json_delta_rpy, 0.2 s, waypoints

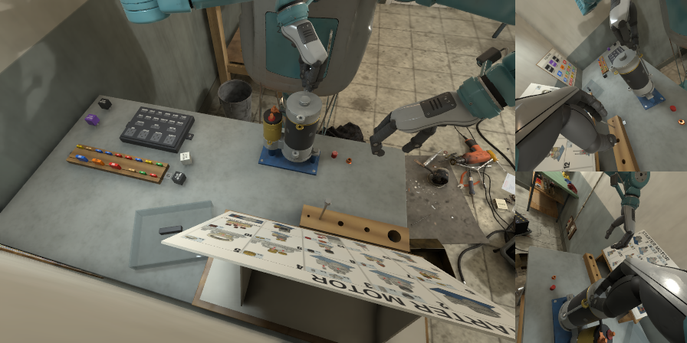R 341 59 252, 5 4 -100, 75 66 6, 0, tips 14 36 123, 17 56 125, 7 45 62. L 495 249 262, 0 0 -100, -24 97 0, 36, tips 15 -21 124, 24 -72 125, 6 -72 125. Base. Camera 847 83 668, -49 -16 -85, -26 97 -4

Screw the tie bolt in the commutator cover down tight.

{"right": {"position": {"x": 0.0, "y": 0.0, "z": -0.1}, "rotation": {"roll": -0.1, "pitch": 0.0, "yaw": 0.0}, "thumb": {"thumb_x": 10.1, "thumb_y": 33.0, "thumb_z": -16.1}, "index": {"index_x": 5.5, "index_y": -29.1, "index_z": -16.1}, "middle": {"middle_x": 0.0, "middle_y": 0.0, "middle_z": -0.1}}, "left": {"thumb": {"thumb_x": 0.1, "thumb_y": 0.2, "thumb_z": 0.0}, "index": {"index_x": -0.2, "index_y": 0.1, "index_z": 0.0}, "middle": {"middle_x": 0.0, "middle_y": -0.2, "middle_z": 0.1}}}
